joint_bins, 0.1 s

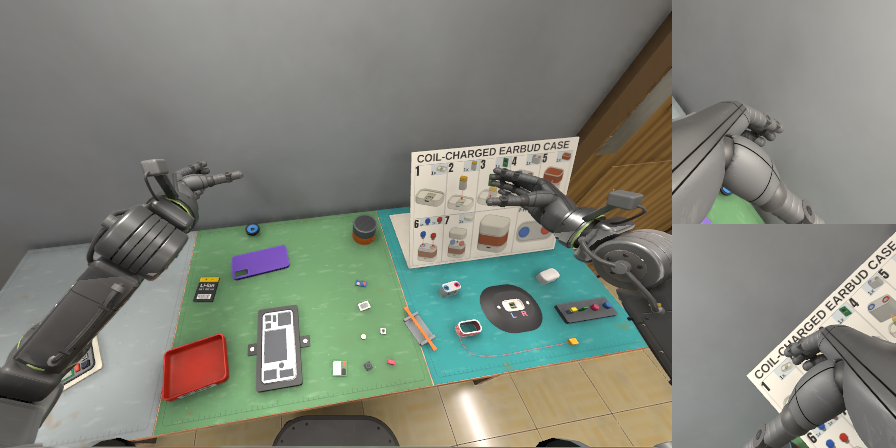R joints -17 53 19 127 -111 31 -98, 484 -282 1110, 46 87 -16, 87 -48 -12, 81, tips 13 -10 103, 18 89 104, 3 90 105, -11 90 102, -24 88 86. L joints 16 45 -19 142 5 -79 141, 508 207 1125, 80 -56 -23, -51 -83 23, 81, tips 13 10 103, 18 -89 104, 3 -89 105, -11 -90 102, -24 -88 86. Torso joints 773. Base. Camera 128 -1 1439, 64 0 -77, 0 -100 0

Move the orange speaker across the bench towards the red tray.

128 128 128 128 128 128 128 255 128 128 128 128 128 128 128 128 128 128 128 128 128 128 128 128 128 128 128 128 128 128 255 128 128 128 128 128 128 128 128 128 128 128 128 128 128 128 128 128 118 139
